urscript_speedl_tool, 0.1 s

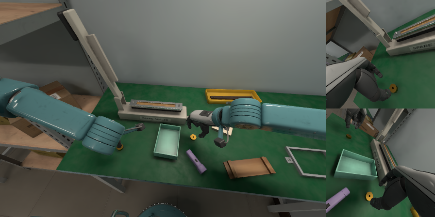R 133 446 271, 0 100 0, -65 0 76, 25, tips 15 19 124, 15 74 125, 7 43 74. L -184 440 225, 0 100 0, 65 0 -76, 25, tips 15 -19 124, 15 -74 125, 7 -43 74. Base. Camera 513, 0 75 66, 100 0 0

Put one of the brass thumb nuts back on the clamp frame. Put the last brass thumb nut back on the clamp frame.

speedl(in_tool([0.000, -0.005, 0.041, -0.03, -0.02, -0.17]), a=5) # right
rq_move(185) # right
set_thumb([0.000, 0.000, 0.000]) # right
set_index([0.000, 0.000, 0.000]) # right
set_middle([0.000, 0.000, 0.000]) # right
speedl(in_tool([0.007, -0.003, 0.063, -0.03, -0.03, -0.22]), a=5) # left
rq_move(187) # left
set_thumb([0.000, 0.000, 0.000]) # left
set_index([0.000, 0.000, 0.000]) # left
set_middle([0.000, 0.000, 0.000]) # left
set_base([0.000, 0.000, 0.00])
